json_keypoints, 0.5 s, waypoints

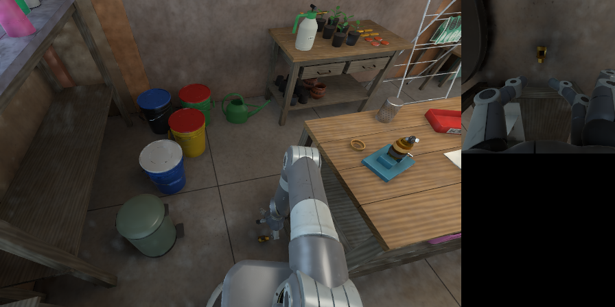R 489 -36 229, 0 0 -100, 97 23 0, 40, tips 0 -33 176, 30 119 162, 0 31 178, -30 125 157. Base. Head 4 50. Camera 17 162 1436, 64 4 -77, 7 -100 0
{"arm": {"points": [488.8, -35.7, 348.6, 459.7, -42.7, 228.6, 518.2, -28.9, 228.7], "thumb": [0.0, -32.6, 176.0], "index": [30.3, 118.8, 162.1], "middle": [0.0, 30.7, 178.1], "ring": [-30.3, 124.9, 156.9]}, "base": [0.0, 0.0, 0.000], "head": [0.070, 0.874]}

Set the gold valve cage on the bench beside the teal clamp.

{"arm": {"points": [489.8, -35.7, 243.0, 460.8, -42.7, 123.0, 519.1, -28.9, 123.1], "thumb": [0.0, -32.4, 175.9], "index": [30.3, 124.3, 156.5], "middle": [0.0, 29.7, 178.1], "ring": [-30.3, 124.8, 156.9]}}
